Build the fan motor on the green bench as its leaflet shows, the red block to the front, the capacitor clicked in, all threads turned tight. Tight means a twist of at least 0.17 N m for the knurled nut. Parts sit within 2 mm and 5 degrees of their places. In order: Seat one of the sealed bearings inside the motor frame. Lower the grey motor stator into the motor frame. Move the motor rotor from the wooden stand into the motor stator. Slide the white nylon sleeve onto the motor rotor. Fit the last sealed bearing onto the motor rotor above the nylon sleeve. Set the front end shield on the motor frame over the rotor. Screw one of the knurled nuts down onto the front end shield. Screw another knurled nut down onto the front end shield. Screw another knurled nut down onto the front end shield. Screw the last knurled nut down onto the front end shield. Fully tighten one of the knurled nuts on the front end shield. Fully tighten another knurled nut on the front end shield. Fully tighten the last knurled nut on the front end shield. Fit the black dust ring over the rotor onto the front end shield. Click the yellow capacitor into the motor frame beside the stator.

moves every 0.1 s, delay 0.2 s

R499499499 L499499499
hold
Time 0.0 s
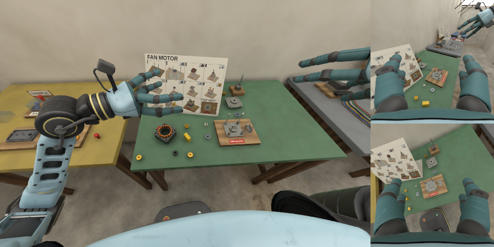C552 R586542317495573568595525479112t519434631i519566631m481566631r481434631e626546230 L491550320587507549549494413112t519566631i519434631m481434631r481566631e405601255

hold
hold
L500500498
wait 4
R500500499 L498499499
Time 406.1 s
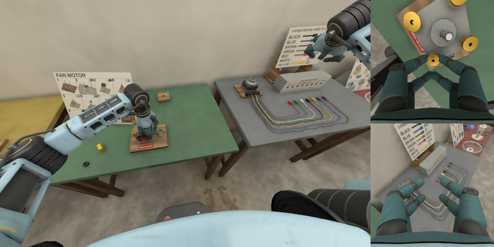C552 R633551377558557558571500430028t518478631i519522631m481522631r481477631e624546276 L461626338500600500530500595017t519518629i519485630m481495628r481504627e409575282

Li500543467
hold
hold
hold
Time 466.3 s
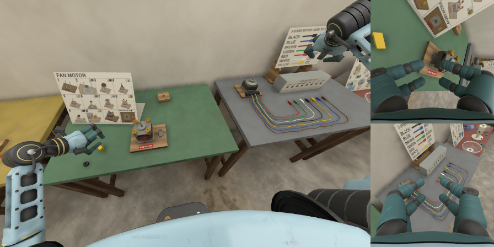C552 R633551377558557558571500430028t518478631i519522631m481522631r481477631e624546277 L407618323531566568562432538024t518520609i519480609m481480609r481520609e412610218

L456475453501511544500e497475455
L467477462499510537500e497477464
L477480472498508529500e498481474
L486485481498506520500
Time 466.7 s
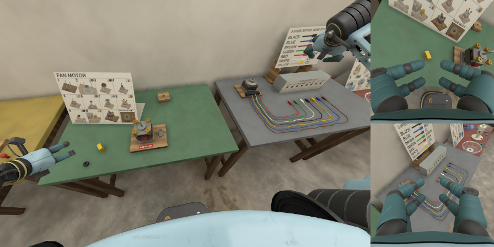C552 R633551377558557558571500430028t518478631i519522631m481522631r481477631e624546277 L387611305501569572593472526024t518520609i519480609m481480609r481520609e411603199

L492491489498504512500
L496496494499502506500
hold
hold
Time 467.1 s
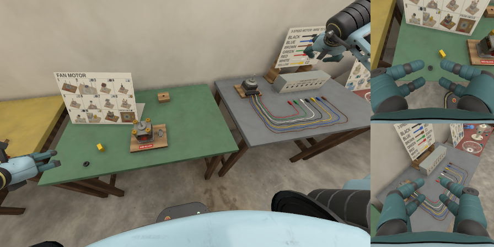C552 R633551377558557558571500430028t518478631i519522631m481522631r481477631e623546277 L380606297488570571598499518024t518520609i519480609m481480609r481520609e411598192

hold
L500500499
L500506499
L500514499
L500529499
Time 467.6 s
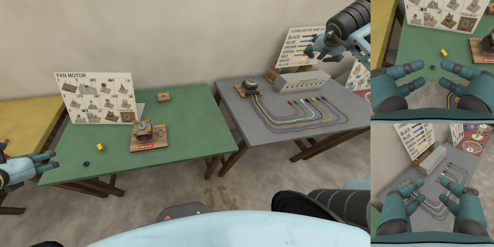C552 R633551377558557558571500430028t518478631i519522631m481522631r481477631e624546277 L380606297487570571598500518024t518520609i519480609m481480609r481520609e411598192

L500542499
L499553499
L500559499
L500561498
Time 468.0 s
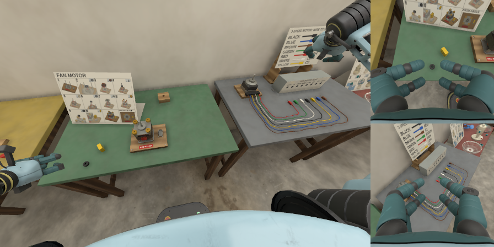C552 R633551377558557558571500430028t518478631i519522631m481522631r481477631e624546277 L380613297487570571598500518024t518520609i519480609m481480609r481520609e414599191

L501559498
L501548498
L501535498
L500521498
